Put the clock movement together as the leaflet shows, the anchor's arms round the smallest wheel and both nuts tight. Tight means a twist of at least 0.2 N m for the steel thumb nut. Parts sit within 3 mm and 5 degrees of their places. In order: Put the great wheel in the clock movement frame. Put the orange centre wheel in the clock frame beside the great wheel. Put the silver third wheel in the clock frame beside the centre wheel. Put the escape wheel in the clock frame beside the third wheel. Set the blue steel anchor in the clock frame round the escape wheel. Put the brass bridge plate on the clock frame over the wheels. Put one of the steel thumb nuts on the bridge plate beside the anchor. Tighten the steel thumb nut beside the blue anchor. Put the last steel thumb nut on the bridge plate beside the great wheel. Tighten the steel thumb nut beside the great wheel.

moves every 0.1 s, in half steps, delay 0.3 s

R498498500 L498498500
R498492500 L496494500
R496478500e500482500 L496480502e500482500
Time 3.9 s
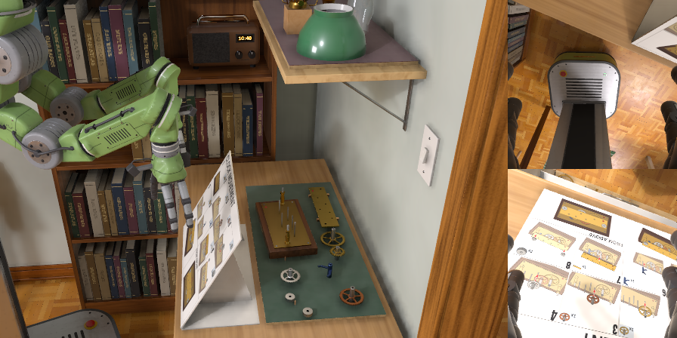C531 R453683510500600500455500589126t518426647i518574647m482574647r482426647e382648525 L438696605500600500545500411126t518574647i518426647m482426647r482574647e366661612

R496464502e500466500 L496464502e500466500
R496456500e500458500 L498454500e502458500
R496462500e500462500 L496460500e502462500
R498474500e500476500 L498474500e500472500
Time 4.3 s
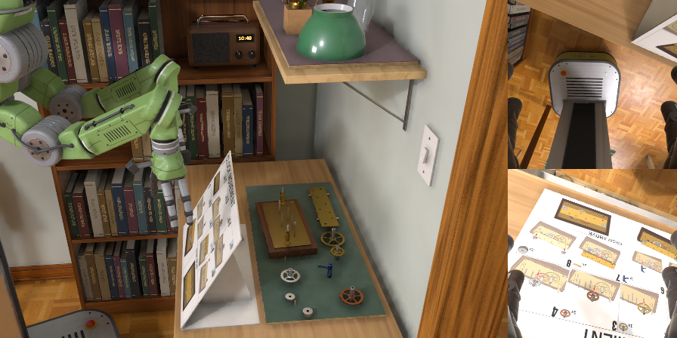C531 R453678510500600500455500589126t518426647i518574647m482574647r482426647e382644525 L438692605500600500545500411126t518574647i518426647m482426647r482574647e366657612

hold
hold
hold
hold
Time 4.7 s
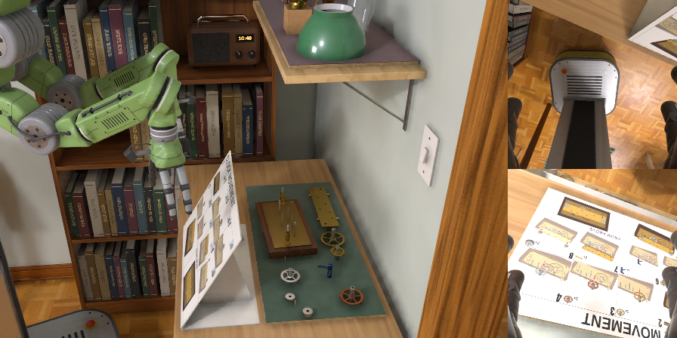C531 R453673510500600500455500589126t518426647i518574647m482574647r482426647e382638525 L438687605500600500545500411126t518574647i518426647m482426647r482574647e366652612

hold
R502496504498488498500t500505500i500495500m500495500r500505500
R511496507496474496500t500510500i500490500m500490500r500510500
R521496510494460495500t500512500i500489500m500489500r500511500
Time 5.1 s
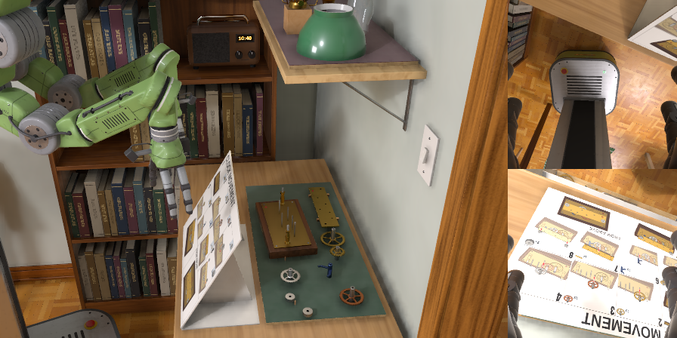C531 R453673510500600500455500589126t518426647i518574647m482574647r482426647e382638525 L438687605500600500545500411126t518574647i518426647m482426647r482574647e366652612

R527496514490448495500t500510500i500489500m500489500r500511500
R531494515488444495500t500507500i500489500m500489500r500511500
R529494516488442495500t500505500i500489500m500489500r500511500
R529494514488442495500t500505500i500489500m500489500r500511500
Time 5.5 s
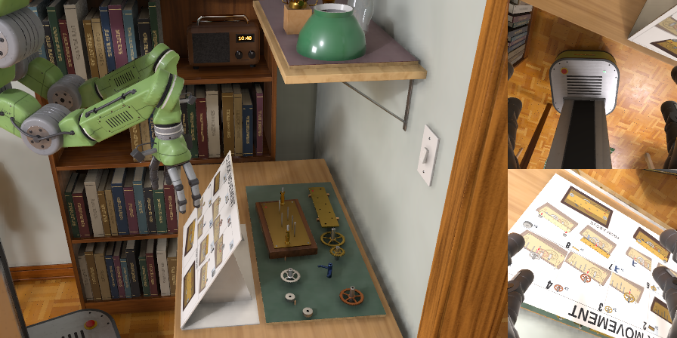C531 R457673512503600496432505573107t518439647i518562647m482562647r482438647e384639526 L438687605500600500545500411126t518574647i518426647m482426647r482574647e366652612

R529494514488444497500t500506500i500489500m500489500r500511500
R529494514486444499500t500507500i500489500m500489500r500511500
R529494514484444499500t500508500i500489500m500489500r500511500
R527494514486448499500t500509500i500489500m500489500r500511500
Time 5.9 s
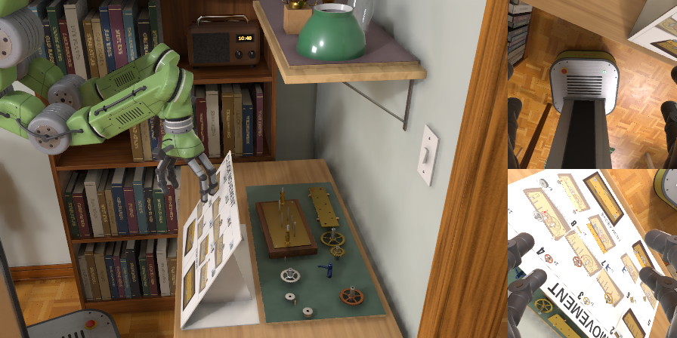C531 R465672515509599489408512538087t518446647i518549647m482549647r482451647e387638527 L438687605500600500545500411126t518574647i518426647m482426647r482574647e366652612

R523496512488456499500t500509500i500488500m500488500r500512500
R515496509490468499500t500509500i500488500m500488500r500512500
R506496505494480499500t500509500i500487500m500487500r500513500
R502496502t500512500i500487500m500487500r500513500
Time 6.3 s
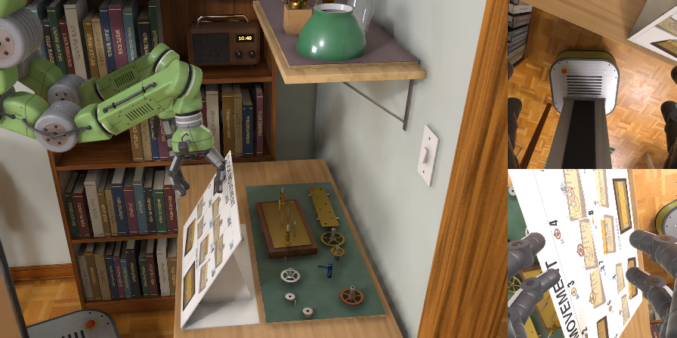C531 R471671517514598483401514500064t518456647i518536647m482536647r482464647e390637528 L438687605500600500545500411126t518574647i518426647m482426647r482574647e366652612

R498498500500498500500t500512500i500494500m500494500r500506500
Rt500513499i500494499m500494499r500506499
Rt500510499i500498499m500498499r500502499
Rt500507498i500487496m500487496r500513496
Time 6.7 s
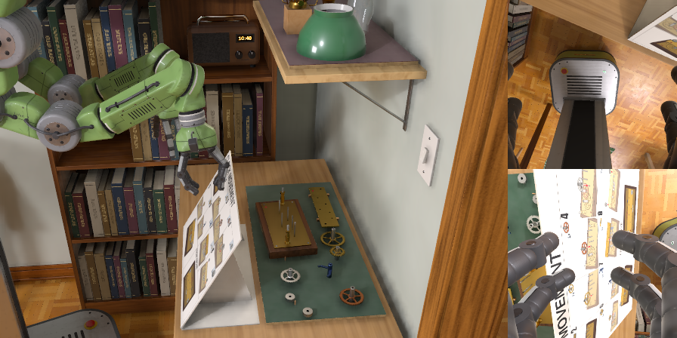C531 R473671518515597482401514490037t518469647i518522647m482522647r482478647e391637528 L438687605500600500545500411126t518574647i518426647m482426647r482574647e366652612

Rt500501500i500498500m500498500r500502500
R496498502t500501500i500499500m500499500r500501500
R494496503t500510497i500490496m500490496r500510496
Rt500501501i500503501m500503501r500497501
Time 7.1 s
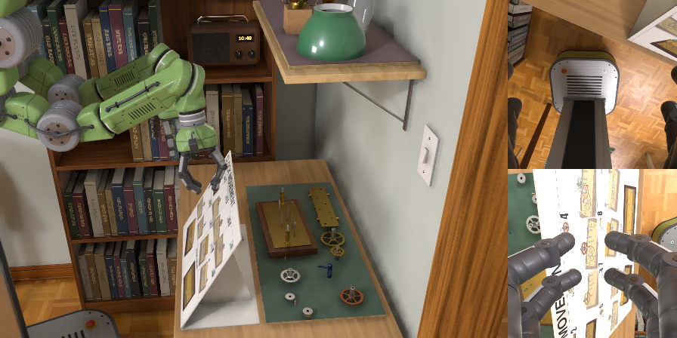C531 R473671518515597482401514490019t518479646i518514645m482514645r482486645e391637528 L438687605500600500545500411126t518574647i518426647m482426647r482574647e366652612

Rt500501500i500499500m500499500r500501500
Rt500497502i500508503m500508503r500492503
hold
B500499502
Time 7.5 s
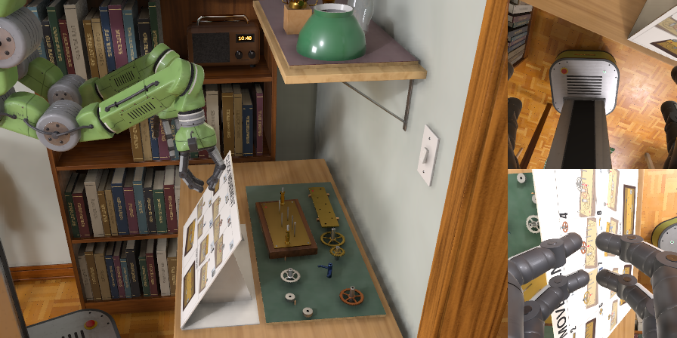C531 R472671518515597482401514490016t518482646i518514645m482514645r482486645e390637528 L438687605500600500545500411126t518574647i518426647m482426647r482574647e366652612

B499496509
B498491519
B498486529
B497481538
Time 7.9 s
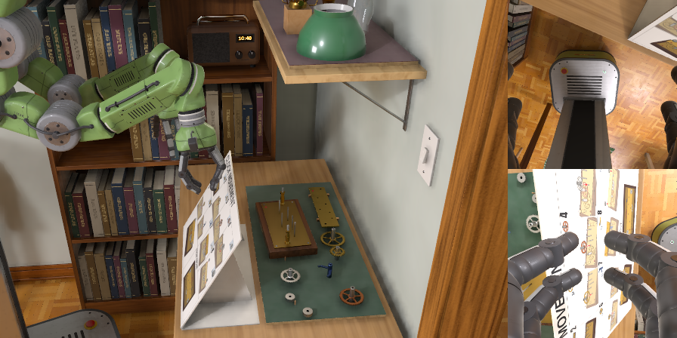C531 R473671519515597482402514489021t518482646i518518647m482518647r482482647e391637528 L438687605500600500546500411126t518574647i518426647m482426647r482574647e366652612

B496477546
B496473555
B496469562
B496466568
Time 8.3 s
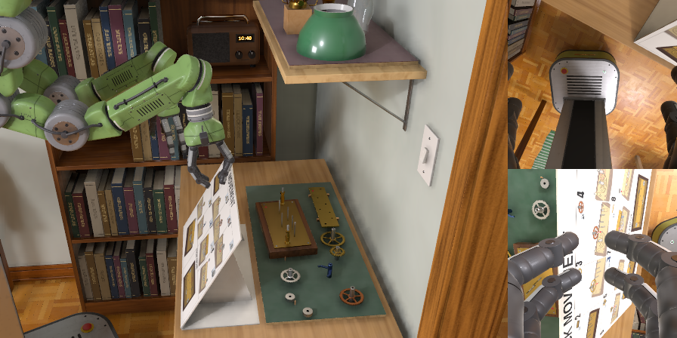C531 R479671527517597483403514479021t518482646i518518647m482518647r482482647e397637528 L435687610500600500555500417126t518574647i518426647m482426647r482574647e362652608

B496464574
B495462578
B495461580
B495460582
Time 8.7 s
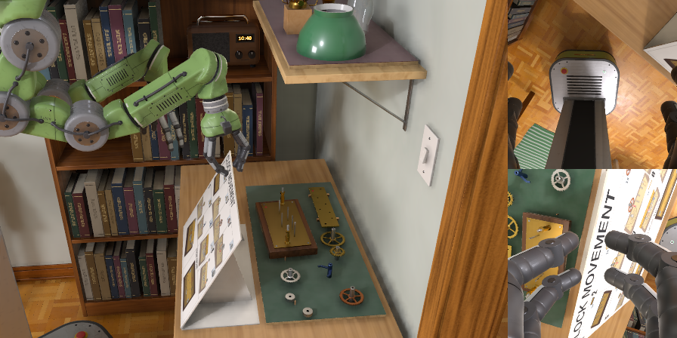C531 R488671544520597487409514460021t518482646i518518647m482518647r482482647e408637528 L429687616500600500571500429126t518574647i518426647m482426647r482574647e358652600

B495459583
B495459582
B496461579
B496463576
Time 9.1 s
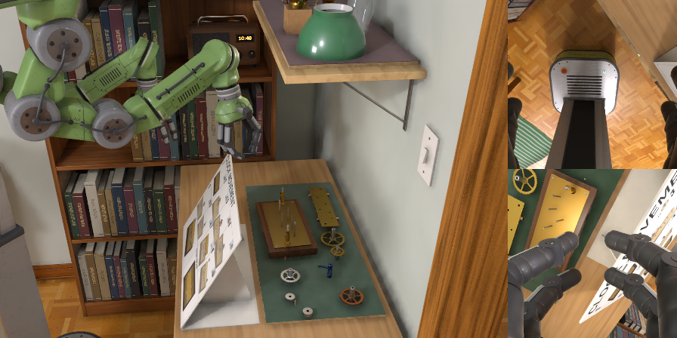C531 R495671566523597492422514439021t518482646i518518647m482518647r482482647e420637532 L420687622500600500586500448126t518574647i518426647m482426647r482574647e355652590

B496465572
B496468566
B496471559
B496475552
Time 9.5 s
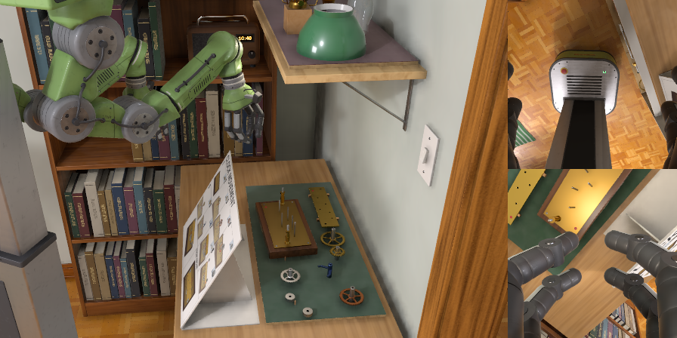C531 R497671589524597498437513423021t518482646i518518647m482518647r482482647e431637538 L411687626500600500595500469126t518574647i518426647m482426647r482574647e355652580

B496479544
B497484534
B498488524
B499493515
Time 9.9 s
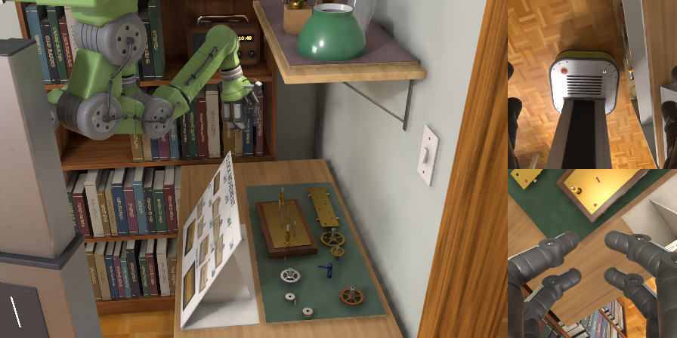C531 R494671604524597501450513414021t518482646i518518647m482518647r482482647e438637544 L403687627500600500599500484126t518574647i518426647m482426647r482574647e355652573

hold
hold
hold
hold
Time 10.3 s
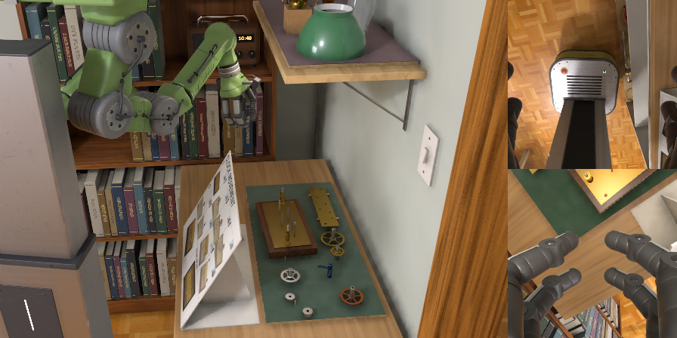C531 R493671609524597503455513412021t518482646i518518647m482518647r482482647e439637546 L401687627500600500599500489126t518574647i518426647m482426647r482574647e356652571

hold
hold
hold
hold
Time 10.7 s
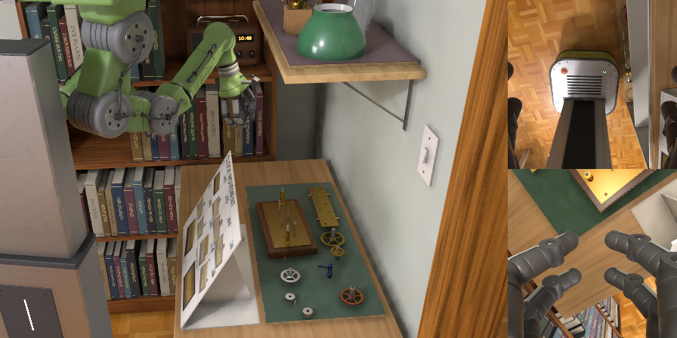C531 R492671609524597503455514412021t518482646i518518647m482518647r482482647e439637546 L401687627500600500599500489126t518574647i518426647m482426647r482574647e356652571

hold
R502506493500498500500
R513518487498496501500
R528538478498494504500
